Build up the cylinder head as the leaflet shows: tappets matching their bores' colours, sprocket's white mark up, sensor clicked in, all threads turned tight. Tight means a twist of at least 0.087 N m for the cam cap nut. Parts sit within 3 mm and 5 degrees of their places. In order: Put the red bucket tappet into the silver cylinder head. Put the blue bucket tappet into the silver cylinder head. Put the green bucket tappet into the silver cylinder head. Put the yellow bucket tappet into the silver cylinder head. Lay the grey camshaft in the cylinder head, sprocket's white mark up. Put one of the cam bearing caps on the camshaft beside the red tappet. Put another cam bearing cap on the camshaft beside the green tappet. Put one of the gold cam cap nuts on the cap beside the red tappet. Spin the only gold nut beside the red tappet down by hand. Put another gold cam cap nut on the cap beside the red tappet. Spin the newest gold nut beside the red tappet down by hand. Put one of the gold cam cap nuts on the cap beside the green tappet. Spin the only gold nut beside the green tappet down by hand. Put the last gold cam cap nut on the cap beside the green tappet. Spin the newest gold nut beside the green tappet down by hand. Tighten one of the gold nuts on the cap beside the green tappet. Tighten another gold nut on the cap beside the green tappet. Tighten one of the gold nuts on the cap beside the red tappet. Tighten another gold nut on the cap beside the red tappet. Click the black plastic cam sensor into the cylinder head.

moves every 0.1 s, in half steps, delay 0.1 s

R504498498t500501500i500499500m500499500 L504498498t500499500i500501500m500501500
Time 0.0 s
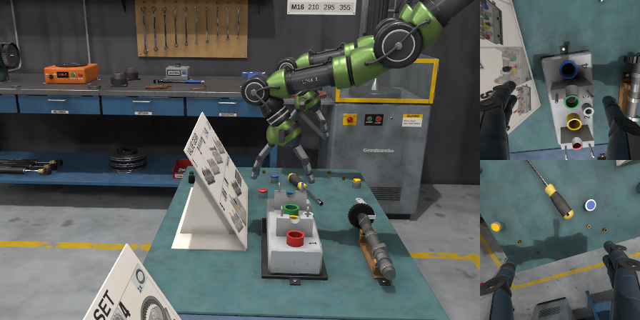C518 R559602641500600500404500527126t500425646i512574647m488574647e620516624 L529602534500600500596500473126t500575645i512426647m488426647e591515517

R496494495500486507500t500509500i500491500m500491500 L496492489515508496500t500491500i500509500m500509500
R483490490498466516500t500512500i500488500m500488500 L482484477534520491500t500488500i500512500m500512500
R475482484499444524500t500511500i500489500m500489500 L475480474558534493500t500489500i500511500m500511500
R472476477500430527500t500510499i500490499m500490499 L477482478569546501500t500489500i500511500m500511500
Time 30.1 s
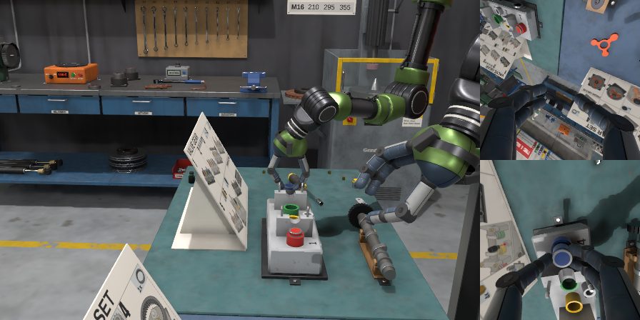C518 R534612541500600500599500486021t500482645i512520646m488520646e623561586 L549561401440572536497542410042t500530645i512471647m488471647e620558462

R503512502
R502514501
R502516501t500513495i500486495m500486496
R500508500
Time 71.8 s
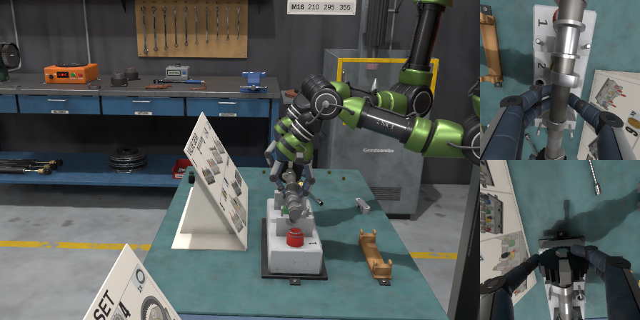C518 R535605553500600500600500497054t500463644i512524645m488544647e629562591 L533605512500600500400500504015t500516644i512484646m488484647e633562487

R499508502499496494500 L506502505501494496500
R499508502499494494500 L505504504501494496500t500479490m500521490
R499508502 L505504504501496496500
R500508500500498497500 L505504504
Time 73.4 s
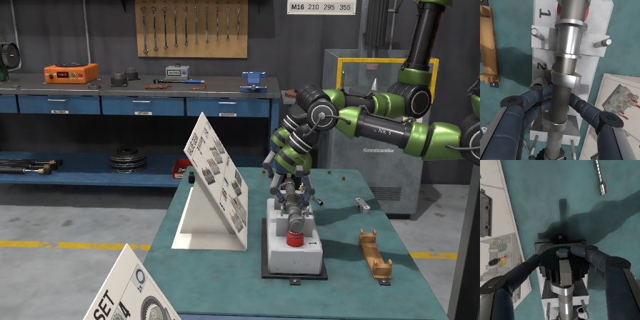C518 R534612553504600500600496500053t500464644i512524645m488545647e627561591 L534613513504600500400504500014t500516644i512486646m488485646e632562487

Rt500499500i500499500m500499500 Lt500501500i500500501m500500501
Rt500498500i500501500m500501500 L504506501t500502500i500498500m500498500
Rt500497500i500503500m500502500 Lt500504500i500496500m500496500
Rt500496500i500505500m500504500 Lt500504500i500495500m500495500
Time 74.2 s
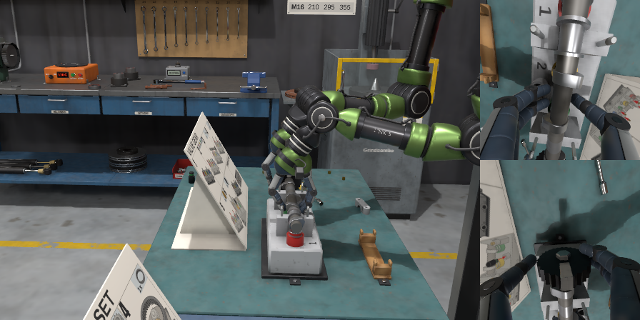C518 R534613553504600500600496500078t500453645i512543646m488554647e627562591 L534614513504600500400504500031t500525645i512477646m488476646e632562487

Ri500507500m500496500 Lt500501500i500498500m500498500
Ri500496501m500495500 Lt500501500
Rt500499500i500491501
hold
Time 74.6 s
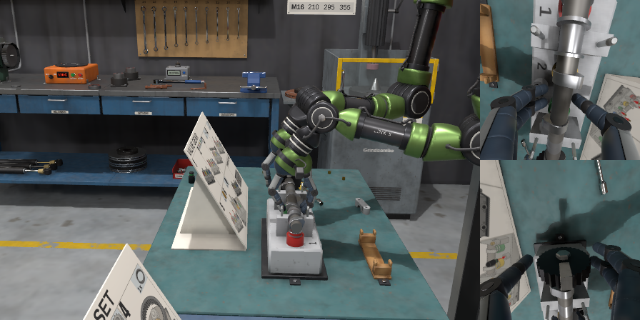C518 R534613553504600500600496500087t500450645i512555646m488551647e627562591 L534614513504600500400504500035t500527645i512474647m488474646e632562487

hold
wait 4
R503496500 L503502500
hold
hold
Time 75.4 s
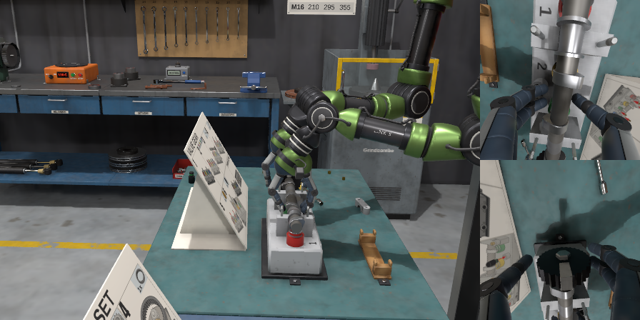C518 R534613553504600500600496500084t500449645i512550646m488550647e627562591 L534614513504600500400504500036t500527645i512474646m488474646e632562487

hold
R503464502t500496500i500504500m500504500 L503470500
R504430501500502500500t500491500i500509500m500509500 L502438494501496498500
R510406493491510498500 L503410472505486496500
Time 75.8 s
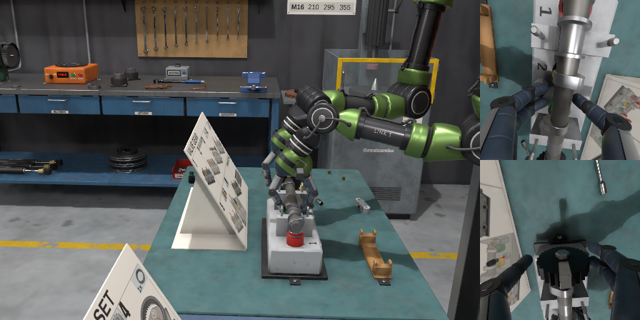C518 R534612553505600500600495500085t500449645i512551647m488551647e627562591 L534614513504600500400504500036t500527645i512474646m488474646e632562487

R521408485479522495500 L506402448509474494500
R533432475467536491500i500502500 L511406421513464492500
R543458469457546488500 L512414402516458492500
R545480466452554484500 L514424391519452491500
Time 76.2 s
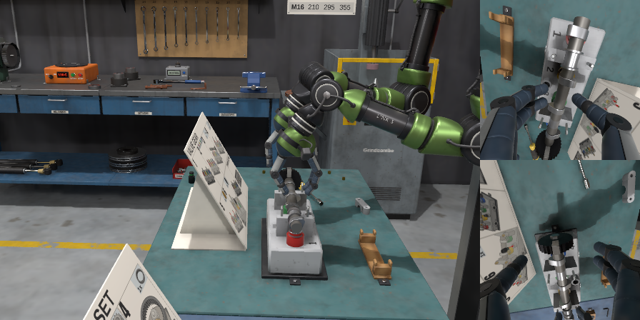C518 R537596551506599489599493489101t500440645i512559647m488559647e627562591 L535598505506600506401507488036t500527645i512474646m488474646e631562487

R544486468450558483500 L514432386522448491500
R538488469451558482500 L517438383523444492500
R536488472451558482500 L516442380524442495500
R529484474454558481500 L516444377524440498500
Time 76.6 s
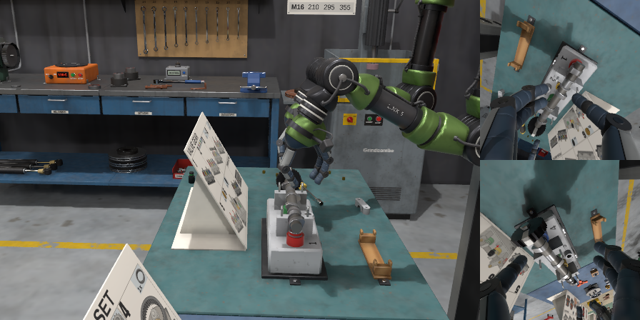C518 R545593544506591459589476461102t500440645i512559647m488559647e633562594 L538585486507598521410515460036t500527645i512474646m488474646e629562486

R525484479455560480500 L517446376526440499500
R522482484457560478500 L519450377526438502500
R520484487457562478500 L517452376526438505500
R516484492458562476500 L520456375524438508500
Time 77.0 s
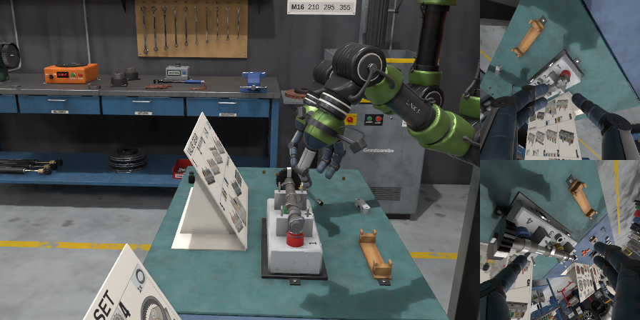C518 R549590539497576435567453442102t500440645i512559647m488559647e640562597 L540576465496593537429524433036t500527645i512474646m488474646e625562483

R512484497461562476500 L520460375523440509500
R508484503461562476500 L521464374522442511500
R505488506462562474500 L520468375520442513500
R503490512463562473500 L519472373518444516500
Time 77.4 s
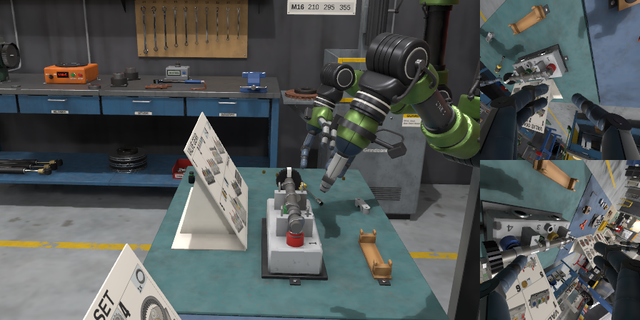C518 R551587538479560423535431437102t500440645i512559647m488559647e647562600 L543569443476585546456532416036t500527645i512474646m488474646e622561477

R503494517464562471500 L520474375515448516500
R503498522467562471500 L520478375514452515500
R504502525467564471500 L519480380509456514500
R503506530468564469500 L518484389508462513500
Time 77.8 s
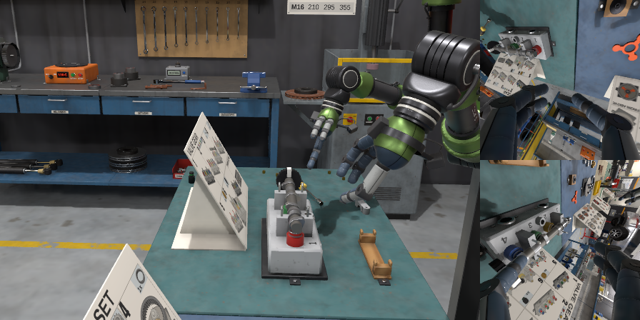C518 R550586540458548423499415447102t500440645i512559647m488559647e653561602 L545564421453577543481539410036t500527645i512474646m488474646e620560469

R503510532469564467500 L514486406504470511500
R505514536471562466500 L511492441502482507500
R509520539472562464500 L506494472
R512524541473562463500
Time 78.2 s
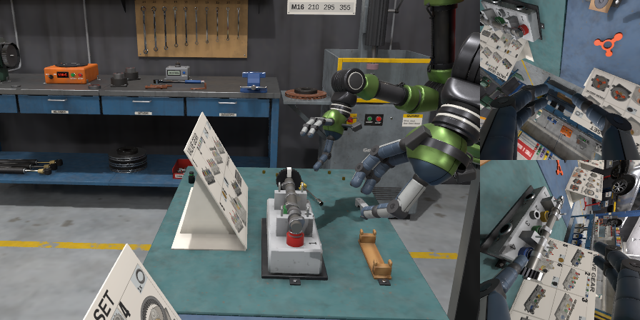C518 R550587546439545434465411471102t500440645i512559647m488559647e659560603 L548562403440572536496542410036t500527645i512474646m488474646e620558463

R515528543475562464500
R520532544476562462500
R524534545477564461500
R530538544478564459500
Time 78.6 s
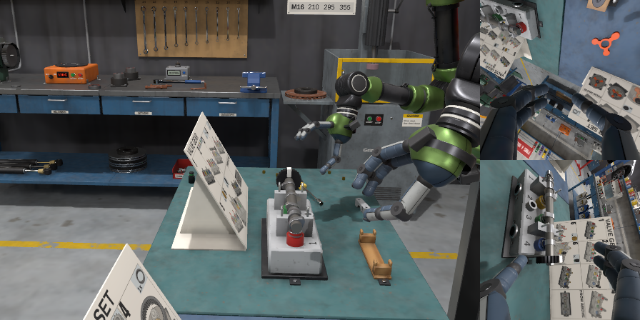C518 R552592553428551452441419503102t500440645i512559647m488559647e664559604 L548561402440572536496542409036t500527645i512474646m488474646e620558462

R534542542481562459500
R538544540481560459500
R543546539482560457500
R550548537483562455500
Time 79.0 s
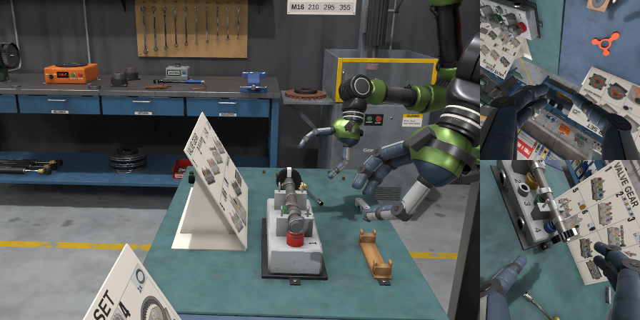C518 R557600561429565473430439537102t500440645i512559647m488559647e668558604 L548562402440572536496542409036t500527645i512474646m488474646e620558462

R555548533484562454500
R562548531484560454500 L503498502
R564546528486558452500
R568546523486558452500
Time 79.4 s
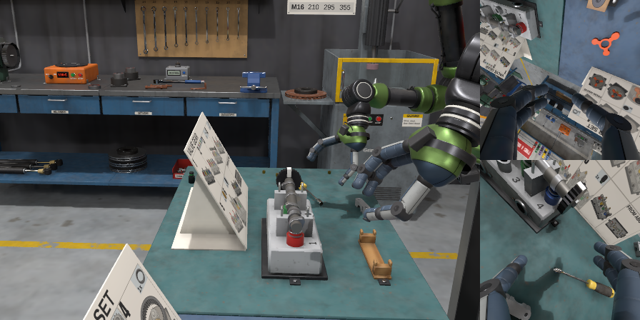C518 R566609567442581490436463567102t500440645i512559647m488559647e671556604 L548562402440572536496542409036t500527645i512474646m488474646e620558462

R573544519487558450500
R577544514488558449500
R579540511490558450500
R578540505491554451500
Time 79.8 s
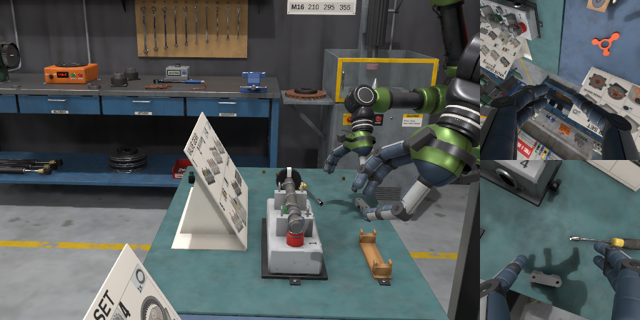C518 R579617571467594499457485589102t500440645i512559647m488559647e674555604 L548562402440572536496542409036t500527645i512474646m488474646e620558462

R575540503492550454500
R557544500495536464500
R540548500496524475500
R520536500497512488500
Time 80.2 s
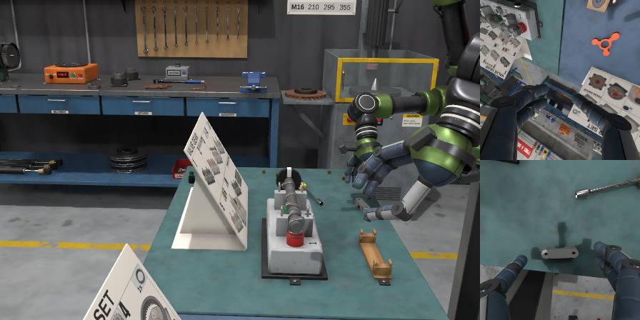C518 R592625571494600501483498599102t500440645i512559647m488559647e676555603 L548561402440572536496542409036t500527645i512474646m488474646e620558462

hold
hold
hold
hold
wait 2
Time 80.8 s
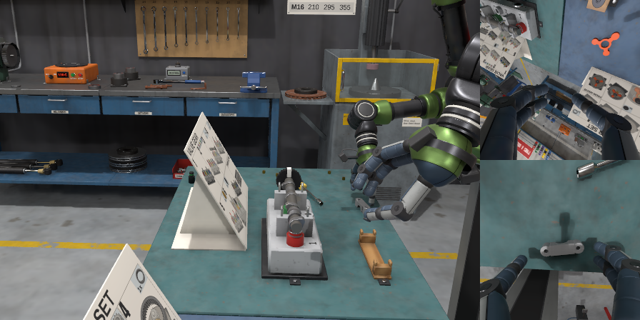C518 R595629571500600500488500599102t500440645i512559647m488559647e676555603 L548561402440572536496542409036t500527645i512474646m488474646e620558462

R500500503 L502498504
hold
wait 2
R503520502500498500500t500505500i500496500m500496500
R503538502t500506500i500495500
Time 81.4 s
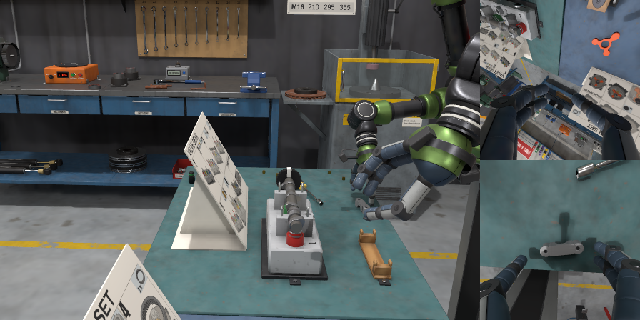C518 R595629571500600500488500599102t500440645i512559647m488559647e676555603 L548561402440572536496542409036t500527645i512474646m488474646e620558462

R503550502500496500500i500495500m500495500
R503544502t500506500i500495500m500495500
R503528502t500506500i500495500m500495500
Rt500506500i500495500m500495500
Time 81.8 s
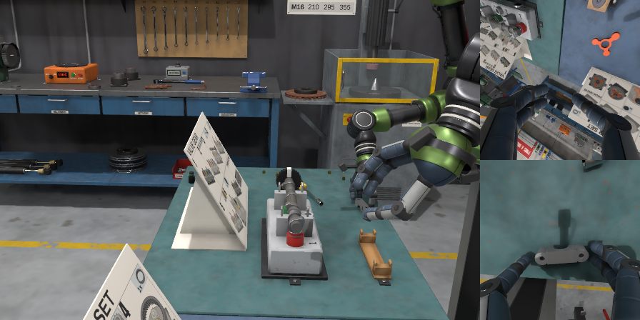C518 R595637572500600500486500599089t500447645i512553647m488553647e674556602 L548562402440572536496542409036t500527645i512474646m488474646e620558462

Rt500506500i500495500m500495500
Rt500506500i500495500m500495500
Rt500506500i500495500m500495500
Rt500505500i500495500m500495500
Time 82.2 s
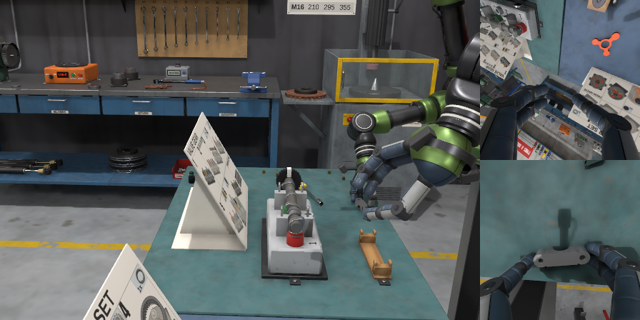C518 R595638572500600500486500599076t500454645i512548647m488548647e674556602 L548561402440572536496542409036t500527645i512474646m488474646e620558462

Rt500501500i500495500m500495500
Rt500501500i500499500m500499500
Rt500508500i500495500m500495500
Rt500516499i500491500m500491500
Rt500519497i500487499m500487499
Ri500486499
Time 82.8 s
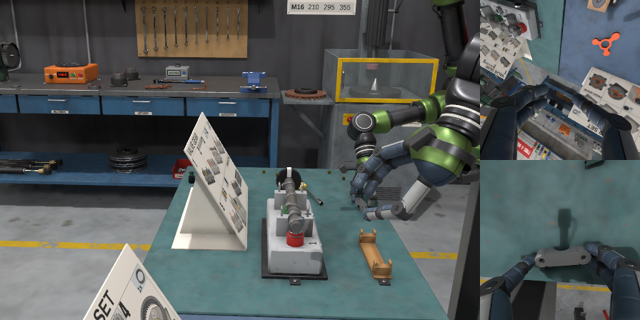C518 R595638572500600500486500599071t500457645i512546646m488545647e674556602 L548561402440572536496542409036t500527645i512474646m488474646e620558462

Rt500517497i500484499m500485499
hold
hold
R488470499501496506500
R471442499502490514500
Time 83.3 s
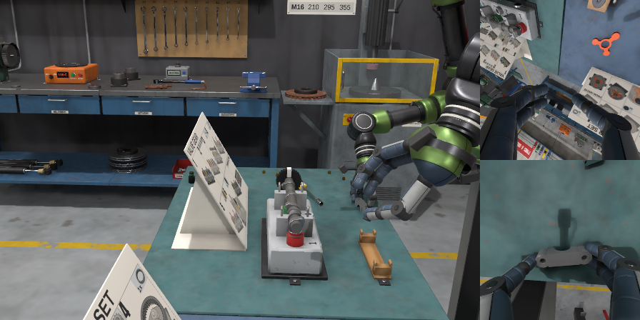C518 R595638572500600500486500599069t500459645i512546647m488545647e674556602 L548561402440572536496542409036t500527645i512474646m488474646e620558462

R439422495503478527500
R414422491506466539500
R398422487507458548500
R394422482508456550500
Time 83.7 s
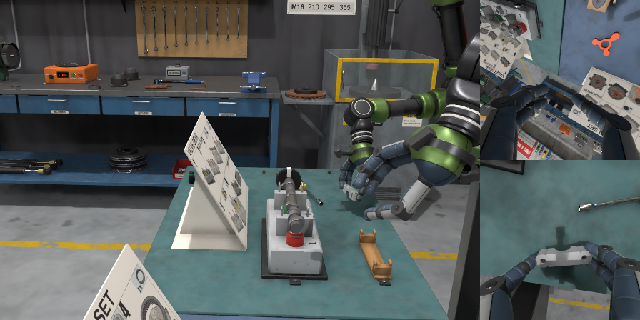C518 R584625570483598501473494596069t500459645i512545647m488545647e673556603 L548561402440572536496542409036t500527645i512474646m488474646e620558462

R397418478509456552500
R399416475509456552500
R404412472512456551500
R409408468512454551500
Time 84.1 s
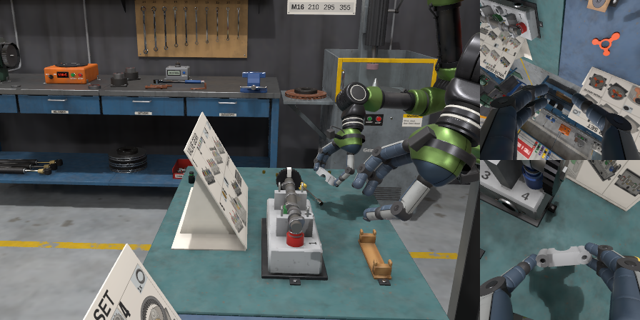C518 R564611566454589497452478585069t500459645i512545647m488545647e667558603 L548562402440572536496542409036t500527645i512474646m488474646e620558462

R414404461514454552500
R421402459515452553500
R426398455516452552500
R431396452518452553500
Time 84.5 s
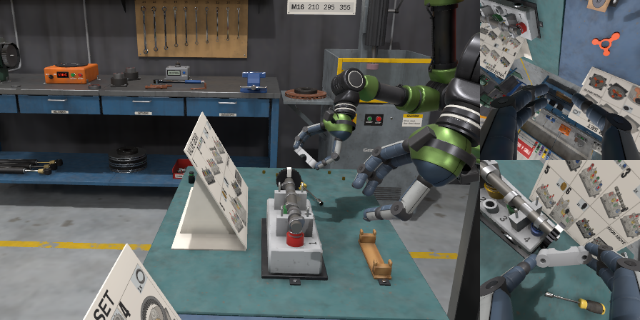C518 R549594559430571487441454566069t500459645i512545647m488545647e660560603 L548562402440572536496542409036t500527645i512474646m488474646e620558462

R438394449520452554500
R444394444521450555500
R452392440524450555500
R459394438525448553500
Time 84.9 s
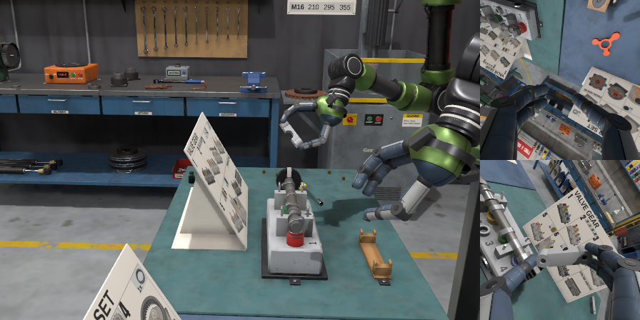C518 R537575549417548471444428541069t500459645i512545647m488545647e652562601 L548562402440572536496542409036t500527645i512474646m488474646e620558462

R468398436528448553500
R473404435531448553500
R481414431534448552500
R487422430535450551500
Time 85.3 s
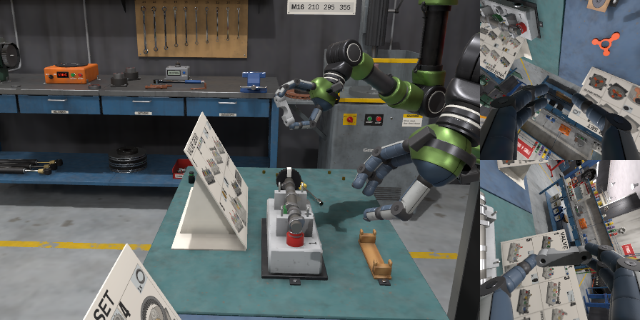C518 R531557537417528451462408512069t500459645i512545647m488545647e643562598 L548562402440572536496542409036t500527645i512474646m488474646e620558462

R492432430536450549500
R495440429539450549500
R498454432541448545500
R501464431545448543500
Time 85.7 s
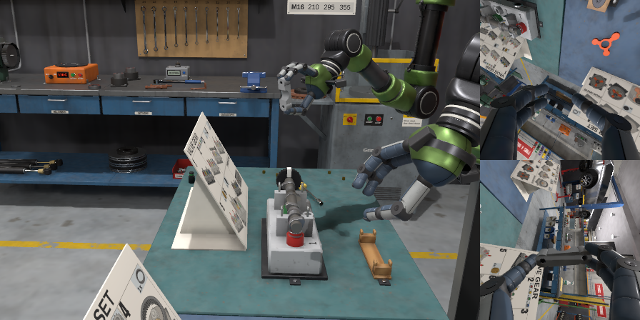C518 R529545523429518432492402483069t500459645i512545647m488545647e634562594 L548562402440572536496542409036t500527645i512474646m488474646e620558462

R503478432548450540500
R504488434549450538500
R505502436551450535500
R505512439553450532500
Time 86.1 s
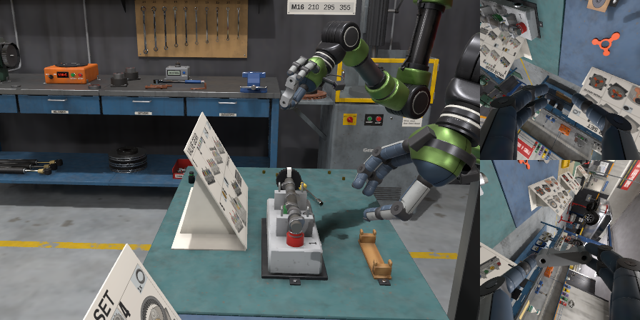C518 R530542511447524418525413458069t500459645i512545647m488545647e625561588 L548562402440572536496542409036t500527645i512474646m488474646e620558462

R504524444556450529500
R504532448557450527500
R504540454557450524500
R504544458558450523500
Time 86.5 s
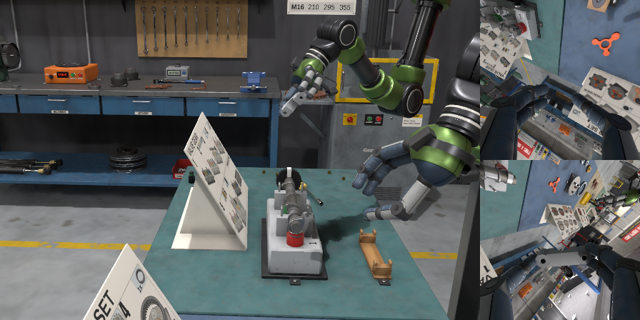C518 R531547500467545417554437444069t500459645i512545647m488545647e617559581 L548562402440572536496542409036t500527645i512474646m488474646e620558462

R506550462560450520500
R504552468561450518500
R505554474561452515500
R504554481560452512500
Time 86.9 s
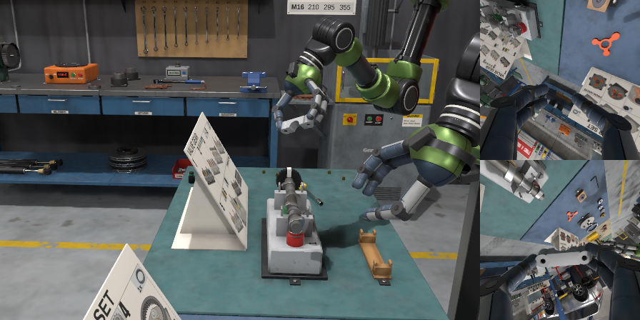C518 R531557494484570431577465447069t500459645i512545647m488545647e611555573 L548562402440572536496542409036t500527645i512474646m488474646e620558462

R505554486560452512500
R506554492562450511500
R504554498563450509500
R504554501562450506500
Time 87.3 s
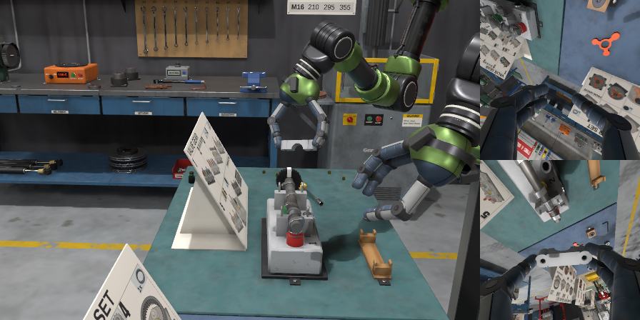C518 R532567492495591458592488464069t500459645i512545647m488545647e607551565 L548562402440572536496542409036t500527645i512474646m488474646e620558463

R504560505562450504500
R504568508559452504500
R502586507543466502500
R504602505523482502500
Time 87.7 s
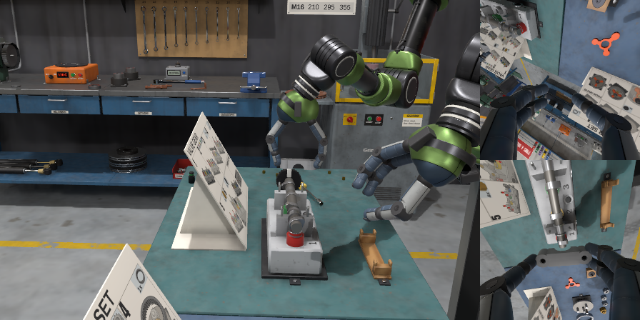C518 R532579493500600493600499491069t500459645i512545647m488545647e605547558 L548562402440572536496542409036t500527645i512474646m488474646e620558463

R504602505507494500500
R505588504502498501500
R503554502
R503524502
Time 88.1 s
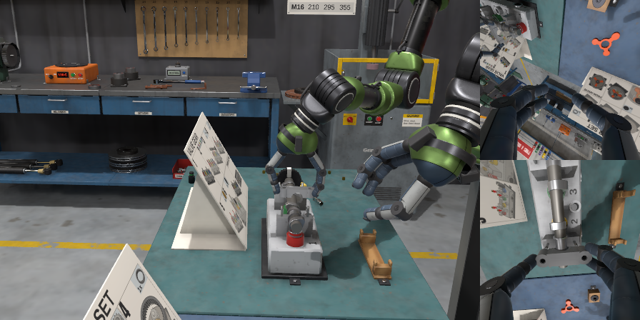C518 R532596494500600500600500496069t500459645i512545647m488545647e606548558 L548561402440572536496542409036t500527645i512474646m488474646e620558463

L502498501
hold
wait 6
R502498501
R500504503
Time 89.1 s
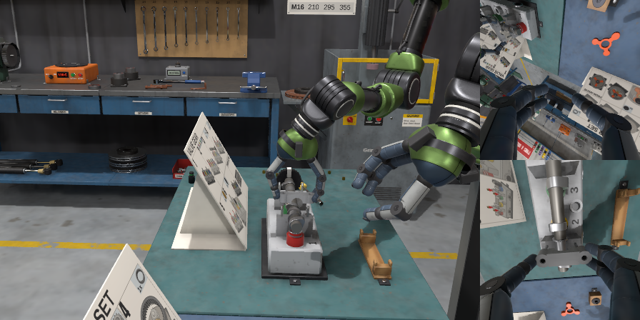C518 R533598494500600500600500496069t500459645i512545647m488545647e607548559 L548562402440572536496542409036t500527645i512474646m488474646e620558462

R499508502
R499512502
R499512502
R500512503
